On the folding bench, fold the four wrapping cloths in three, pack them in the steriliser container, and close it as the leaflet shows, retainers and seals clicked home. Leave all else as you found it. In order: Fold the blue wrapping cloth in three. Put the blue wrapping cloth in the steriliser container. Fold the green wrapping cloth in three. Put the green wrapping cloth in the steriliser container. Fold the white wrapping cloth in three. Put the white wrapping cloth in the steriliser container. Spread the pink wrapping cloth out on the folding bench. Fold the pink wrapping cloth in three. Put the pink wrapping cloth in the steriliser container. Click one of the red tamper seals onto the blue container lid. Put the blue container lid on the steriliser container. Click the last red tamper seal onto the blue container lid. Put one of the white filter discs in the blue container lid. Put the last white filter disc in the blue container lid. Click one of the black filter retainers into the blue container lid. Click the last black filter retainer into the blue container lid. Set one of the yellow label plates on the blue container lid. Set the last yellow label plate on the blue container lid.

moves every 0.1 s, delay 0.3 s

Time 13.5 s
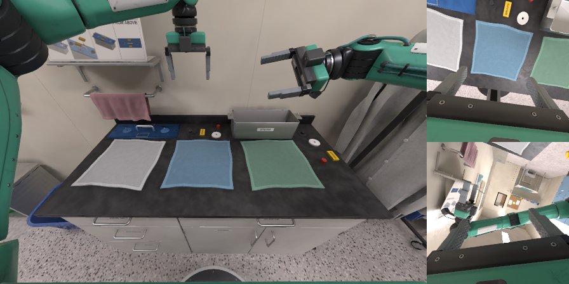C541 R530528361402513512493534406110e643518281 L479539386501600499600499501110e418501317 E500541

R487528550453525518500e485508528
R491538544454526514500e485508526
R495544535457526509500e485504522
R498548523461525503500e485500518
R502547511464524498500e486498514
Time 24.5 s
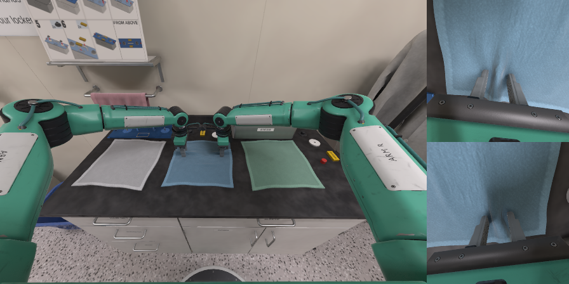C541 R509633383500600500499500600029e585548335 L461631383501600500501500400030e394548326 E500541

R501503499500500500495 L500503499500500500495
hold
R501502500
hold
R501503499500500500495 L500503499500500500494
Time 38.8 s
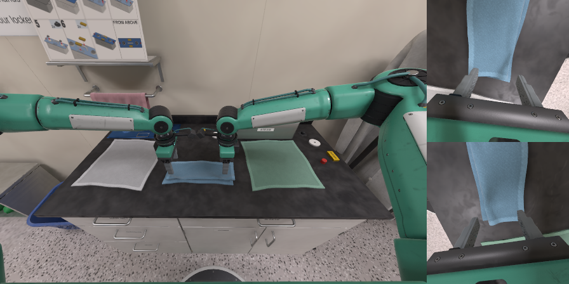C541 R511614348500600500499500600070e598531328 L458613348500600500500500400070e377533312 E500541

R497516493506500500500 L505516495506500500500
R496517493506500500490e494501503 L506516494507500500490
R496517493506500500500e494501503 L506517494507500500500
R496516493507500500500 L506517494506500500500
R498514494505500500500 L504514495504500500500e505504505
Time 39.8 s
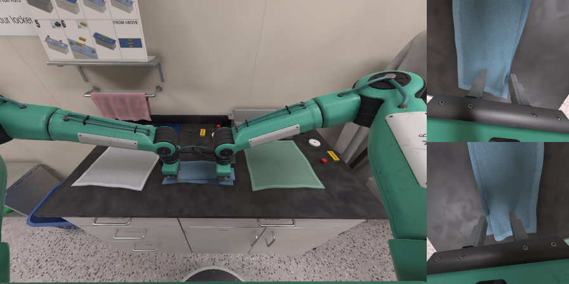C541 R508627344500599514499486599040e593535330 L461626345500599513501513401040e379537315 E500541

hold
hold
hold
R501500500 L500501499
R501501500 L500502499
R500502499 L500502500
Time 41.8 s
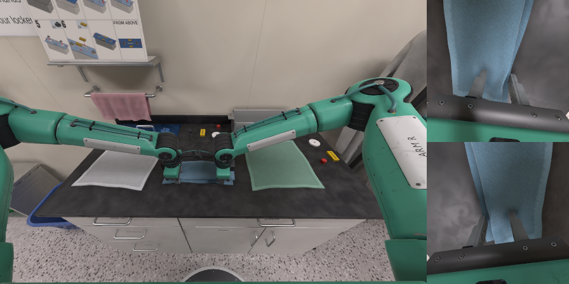C541 R508632344500599514499486599040e592537331 L461631346500599514501514401040e379540316 E500541

R500501499500500500495 L500501499500500500496
R500502500
R501502500501500500500
R501501499 L500502499501500501500
R501502499501500500496 L501502500501500501496
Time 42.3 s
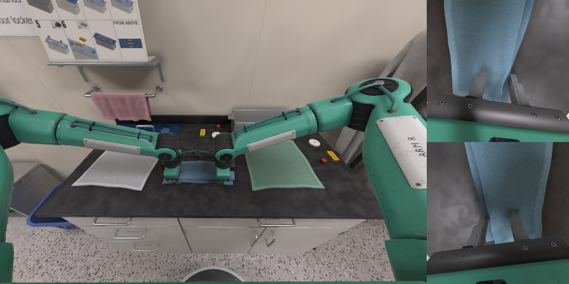C541 R508632344500599514499486599035e592537331 L461631346500599514501514401036e379540316 E500541

R501502499501500500500 L501501499501500500500
R501501499501500500500 L500501499
R501502499501500500500 L500502499501500500500
R501502499501500500496 L500502499501500500496
R501502500501500500500
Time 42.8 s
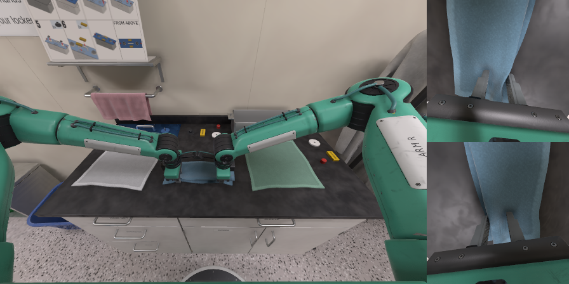C541 R508632344500599516499484599031e592537331 L461631346500599516501516401032e379540316 E500541

L500501499501500500500
R501502499501500500500
R501502499501500500496 L500502499501500500495
R501502500501500499500
R501502500501500499500
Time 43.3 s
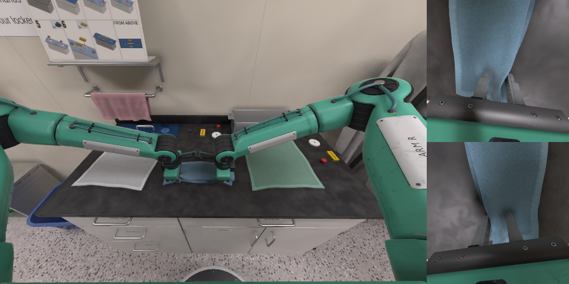C541 R508632345499598517499483598028e593537331 L461631346500598518501518402028e379540316 E500541

R501502499501500500500 L500502499501500500500
R501501499501500500496 L500502499501500500496
R501502499501500500500
R501502499501500500500
R501502499501500500500 L500502499501500500500
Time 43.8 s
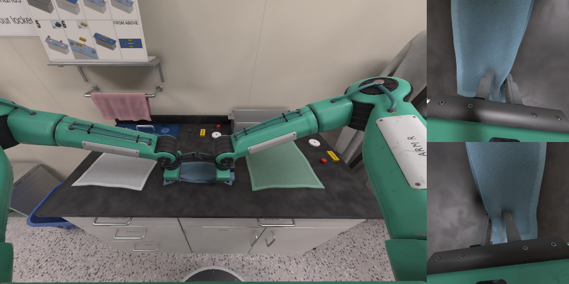C541 R508632345500598519499481598020e592537331 L461631346500598520502520402020e379540316 E500541

R501502500501500500495 L500502499501500500495
R501502499501500500500 L500502499501501501500
R501502499501500500500
R501502500501500499500 L501502498500500500500
R500502500501500499495 L500502498501500500495
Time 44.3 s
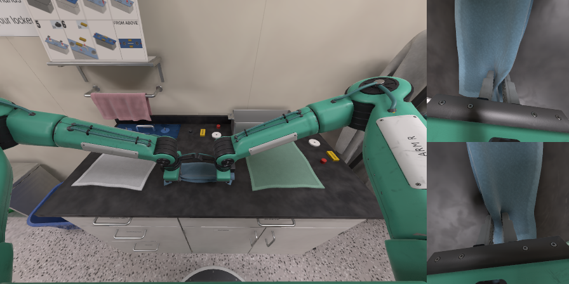C541 R508632345499598521499479598016e592537331 L461631346500598522501522402016e379540316 E500541

R500502499501500500500 L500502499501500500500
R501502499
R501502499501500500500 L500502499500500500500
R501502499501500500493 L500502499501500500494
R501502499500500500493 L500502499500500500494
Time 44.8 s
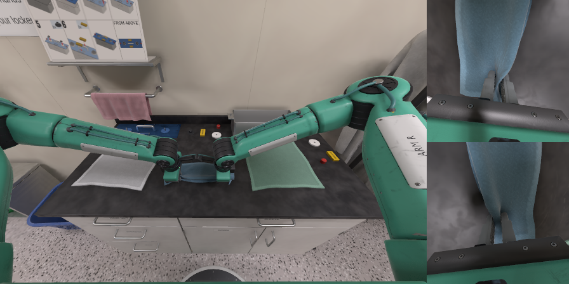C541 R508632345499597523499477597013e592536331 L461631346500597524501524403013e379540316 E500541

R501503499500500499495
R501503499500500499495
L500502498
hold
R501502499
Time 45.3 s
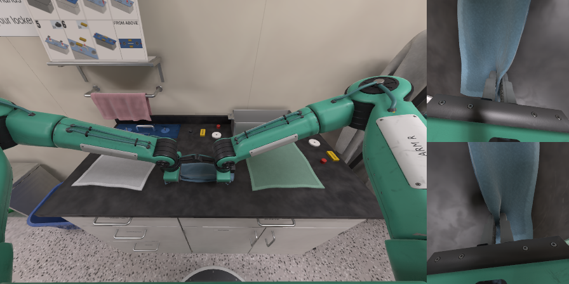C541 R508631345500597525499475597008e591536331 L461631346500597525501525403009e379540316 E500541

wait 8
R501502498
hold
hold
hold
hold
hold
hold
R501503499
hold
R501502498
hold
R501502499
hold
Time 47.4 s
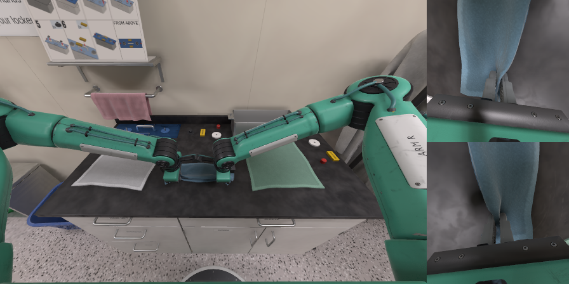C541 R508631345500597525499475597008e592536331 L461631346500597525501525403009e379540316 E500541

hold
hold
hold
hold
hold
hold
R501503499
hold
R501502499
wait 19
R502496499 L500496499
R502491500 L500489500
R501487500 L500486500
R501485501499501500500 L499484501
R501483506 L499482505
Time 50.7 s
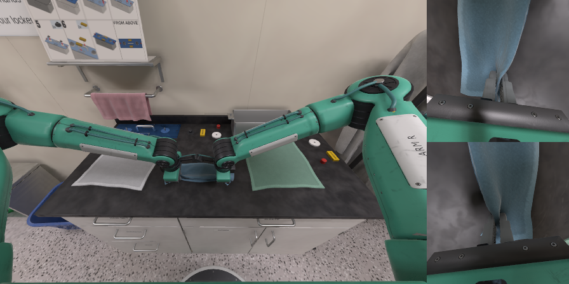C541 R508630345500597524499476597008e592535331 L461629346500597524501524403008e378539315 E500541

R501481511499500500500 L500480510499500501500
R501480513499500500500 L500480513498500501500
R501480513499500500500 L500480513
R501480512499500500500 L500481513499500500500
R501480512499500499500e500491497 L500480512499500500500e504491500
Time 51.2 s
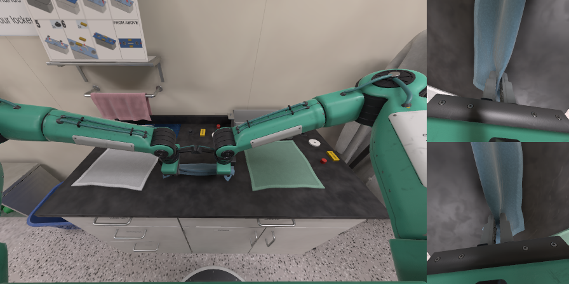C541 R508622348500597522499478597008e595531329 L461620349499597523501523403008e378535314 E500541

R501479511499500500500e499490497 L500479510499500500500e504489499
R501477509499500500500 L500477508499500500500
R501476507498500500500 L500476505499500501500
R501476507 L500476505499500501500
R501476508499500500500 L500477505498500500500
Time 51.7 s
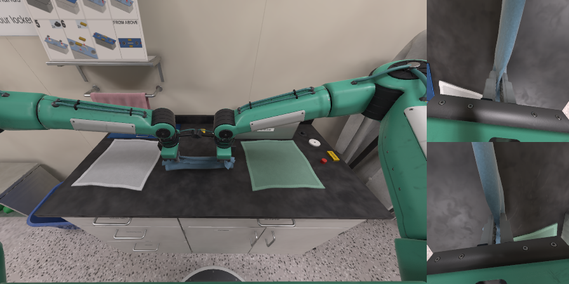C541 R508611355500598520499480598008e596526327 L461610356500598520501520402008e379530312 E500541

R501476509499500499500 L500476507
R501475513 L500474512
R501473517e496491498 L500473517e508489501
R501472519e495491498 L500472519500500501500
R501472518e494493499 L500472519
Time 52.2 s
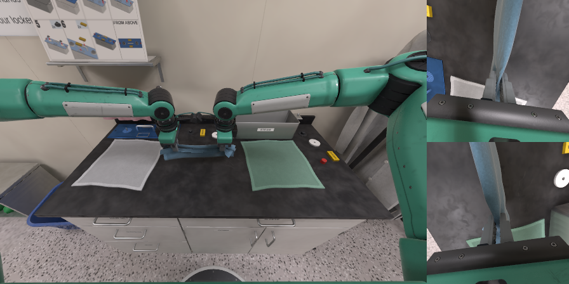C541 R508598360500599517499483599008e596522325 L461597360500598517501517402008e379525311 E500541

R501472519e494494499 L500472519
R501472519e492494500 L500472519
R501472519e491494501 L500472519
R501473518e491495501 L500474518
R501483510e494498501 L500484511
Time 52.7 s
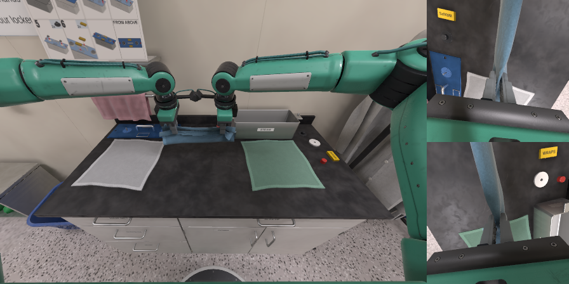C541 R508583371500599517499483599008e593517324 L461582370500599517500517401008e384520312 E500541

R501494503e497500501
hold
L500499498
hold
hold
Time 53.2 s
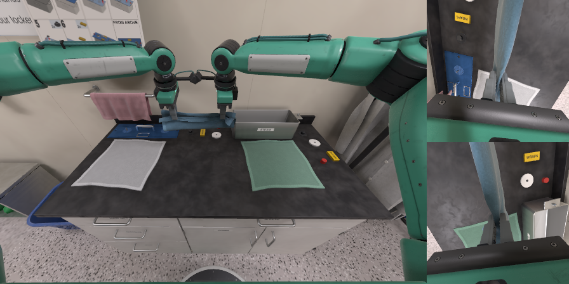C541 R508575377500599517499483599008e591516324 L461574377500599517500517401008e386518312 E500541

hold
hold
hold
hold
hold
